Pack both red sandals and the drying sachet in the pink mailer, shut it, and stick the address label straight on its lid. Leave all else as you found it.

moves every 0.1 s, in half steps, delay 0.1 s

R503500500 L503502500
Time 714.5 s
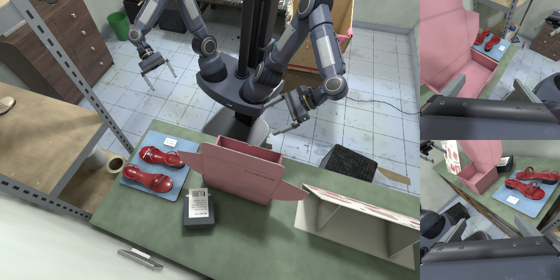C559 R440679435548559435413523456110e459606526 L548665367421561495488493599110e591604445

R503496500 L503498500
R503486500e489490491 L503488500e500486497
R503472500e489474491 L504474499e500472497
R503458500e490460493 L504460499e500458497
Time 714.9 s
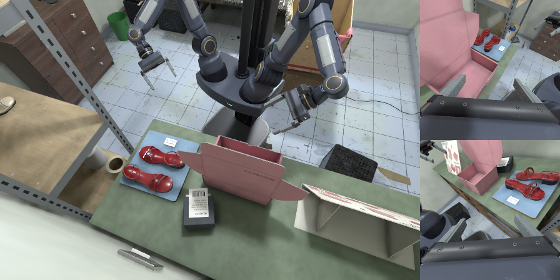C559 R440677435548559435413523456110e459606526 L548663367421561495488493599110e591604445

R504450499e492458493 L503452500e500456500
R504446499e494456495 L503446500e501456502
R504450502e491458494 L504452499e503456500
R504456502e489460491 L504458499e502456499
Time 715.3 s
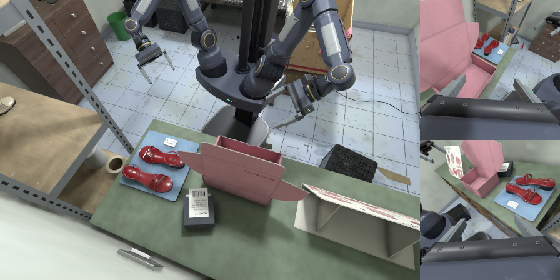C559 R440666435548559435413523456110e459597526 L548653367421561495488493599110e591595445

R503456500e489458491 L504458499e500456497
R504458499e487460489 L506460501e499458498
R504458499e489460491 L503458500e500458497
R504458499e489460491 L503458500e500458497
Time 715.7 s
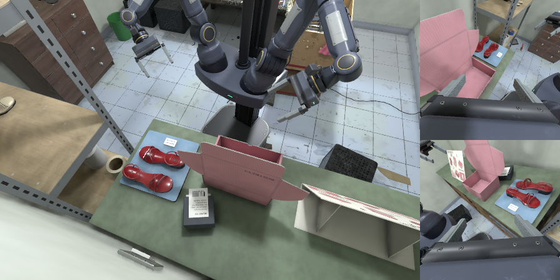C559 R440657435548559435413523456110e460588526 L548644367421561495488493599110e591586445

R503456500e489458491 L503456500e502456499
R503458500e489460491 L504460499e500456497
R503456500e489458491 L504458499e500456497
R504458499e489460491 L504460499e500456497
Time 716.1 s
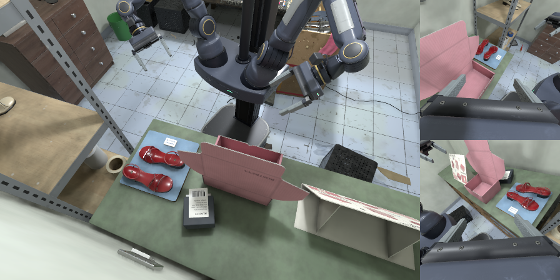C559 R440649435548559435413523456110e460579526 L548635367421561495488493599110e591577445

R506462501e486460491 L503464500e500456497
R506474501e483464487 L503476500e501460494
R503488500 L506490501e501476494
hold
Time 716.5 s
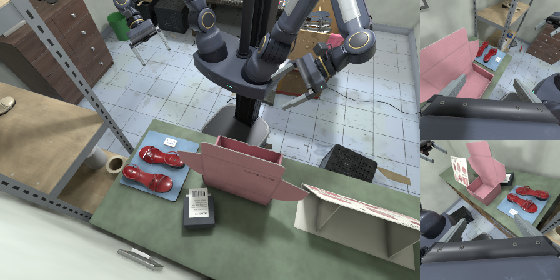C559 R440642435548559435413523456110e459570526 L548628367421561495488493599110e591568445

hold
hold
hold
B500501501
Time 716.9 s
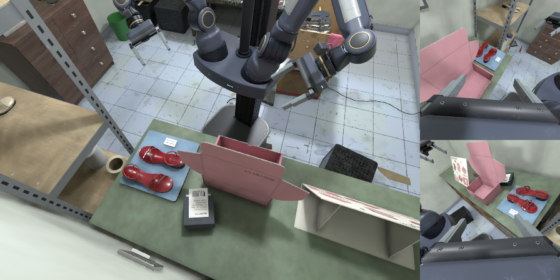C559 R440642435548559435413523456110e459570526 L548628367421561495488493599110e591567445

B504506510
B510516526
B517528543
L507504492 B523537558
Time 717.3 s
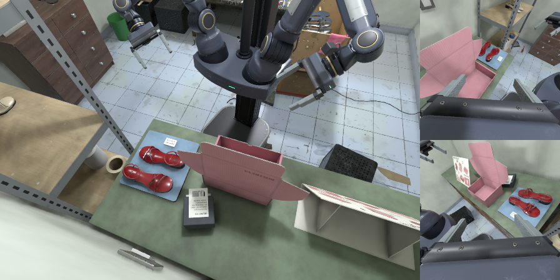C559 R444642426551559437415523452110e459570520 L555628364422561491483493598110e594567443

B526543566
B525544569
B523541564
B521534555
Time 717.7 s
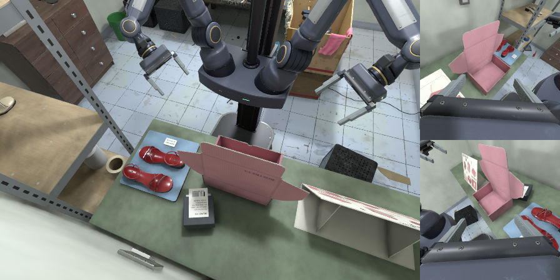C559 R467642390561560448425523438110e462569489 L587629349424561477466492594110e608567437

B514523537
B506511518
hold
hold
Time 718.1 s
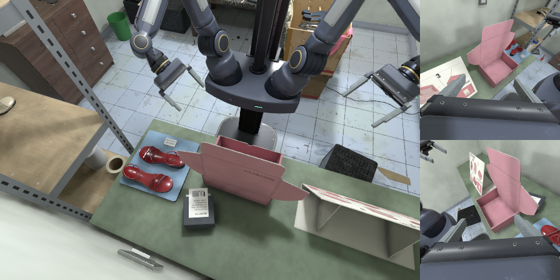C559 R479642377566559454431523431110e468569471 L603628347427561470458493590110e618568437

hold
hold
hold
hold
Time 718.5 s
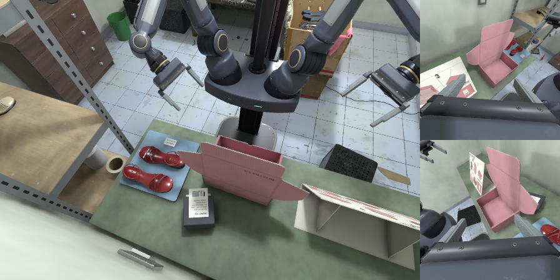C559 R479642377566559454431523431110e468569470 L602628347427561470458493590110e618567436

hold
R481520491499496506475
R462540478498492511500
R440560465500488517500
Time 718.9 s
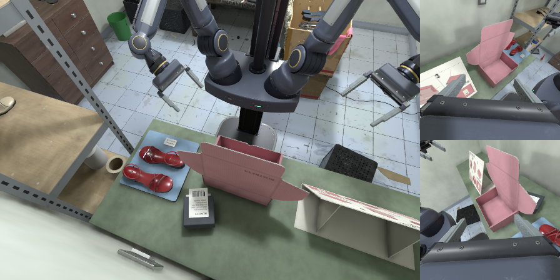C559 R476644376565561454432521430110e467570469 L602628347427561470458493590110e618567436

R429568460500486520500
R423576455499484523500
R421576453498482524500
R421576453498482524500
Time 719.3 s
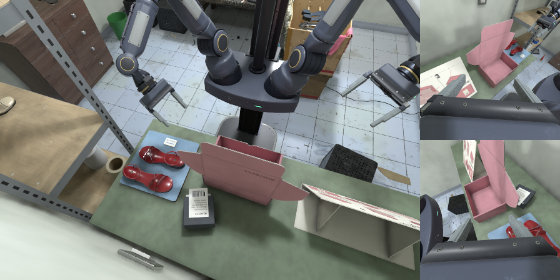C559 R462658367560570461437511423085e457575455 L602628347427561470458493590110e618567436

R423576455498484524500
R423576455499486523500
R421576453498484524500
R421574453498484524500
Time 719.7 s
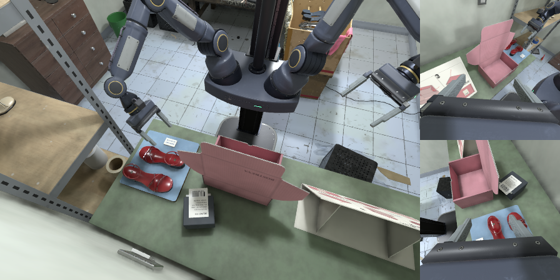C559 R446673356553579468446502416085e449585439 L602628347427561470458493590110e618567436

R421574453498484524500
R420576452499484526500
R421574453498484524500
R425570455498484524500
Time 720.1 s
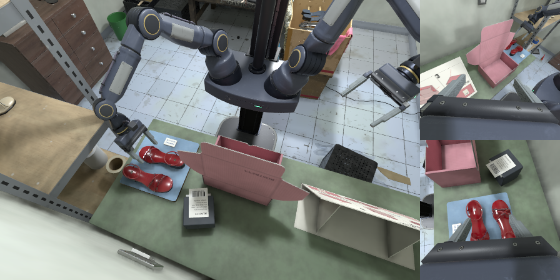C559 R430688346543586473458493410085e443599425 L602628347427561470458493590110e618567436

R429566460498486521500
R445552468499490518500
R461538481499494513500
R480520490498496507500
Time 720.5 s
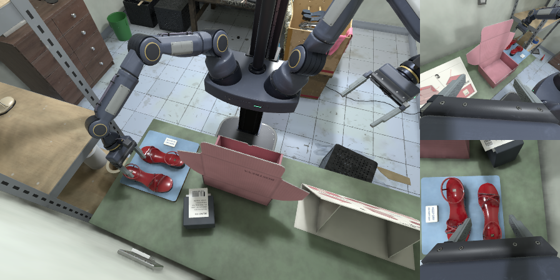C559 R417701338533591476468487406085e441615414 L602628347427561470458493590110e618568436

hold
hold
hold
hold
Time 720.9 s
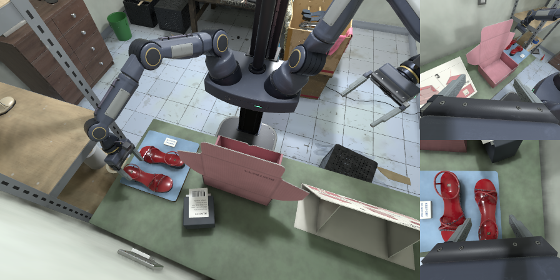C559 R415702337532592476469486406085e440619412 L602628347427561470458493590110e618567436

hold
R500502507
hold
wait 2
R508526504
